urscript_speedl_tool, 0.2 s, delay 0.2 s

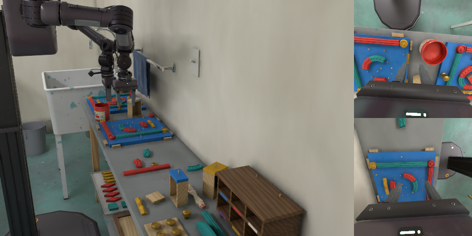R -247 539 1680, 0 100 -1, -91 0 -42, 63. L -372 574 1892, 0 100 -1, -35 1 93, 33. Base. Camera 719, 0 34 94, 100 0 0

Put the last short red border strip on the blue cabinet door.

speedl(in_tool([0.060, 0.026, -0.023, 0.00, -0.01, 1.23]), a=5) # right
rq_move(110) # right
speedl(in_tool([0.000, 0.000, 0.000, 0.00, 0.00, 0.00]), a=5) # left
rq_move(178) # left
set_base([0.000, 0.000, 0.00])
